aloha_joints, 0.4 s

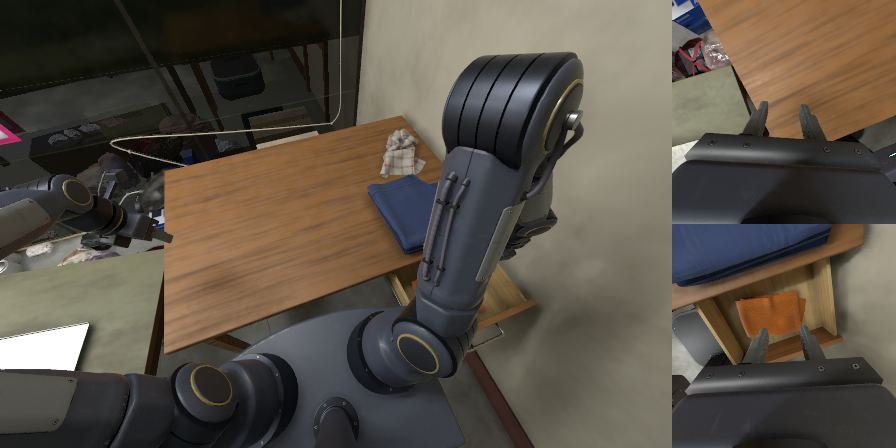R joints -25 27 -100 129 -141 -32 89, 198 -479 903, 5 -15 -99, -15 -98 14, 44. L joints 28 13 18 106 -20 47 -28, 452 308 981, 23 -11 -97, -45 -90 0, 45. Torso joints 504. Base. Head -17 57. Camera 38 -21 1504, 51 -16 -84, -30 -96 0
[0.490, 0.233, 0.318, 1.853, -0.347, 0.817, -0.486, 0.41, -0.440, 0.472, -1.751, 2.246, -2.460, -0.562, 1.560, 0.40, 0.504, 0.000, 0.000, 0.000, -0.300, 1.001]

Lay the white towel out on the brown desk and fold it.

[0.490, 0.233, 0.319, 1.853, -0.347, 0.818, -0.486, 0.41, -0.410, 0.473, -1.668, 2.203, -2.366, -0.495, 1.509, 0.40, 0.504, 0.000, 0.000, 0.000, -0.300, 1.001]
